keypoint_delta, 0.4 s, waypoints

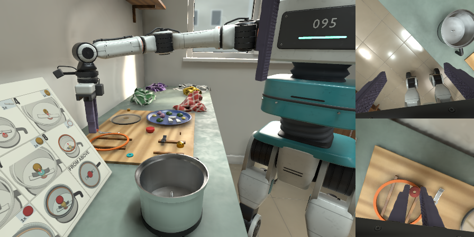R -300 273 656, -2 100 0, -15 0 99, 23. L 184 33 265, 0 100 0, -75 0 66, 128. Base. Camera 334, 0 33 94, 100 -1 0

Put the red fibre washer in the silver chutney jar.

R597468390503501504504501495 L500500500 B500500500
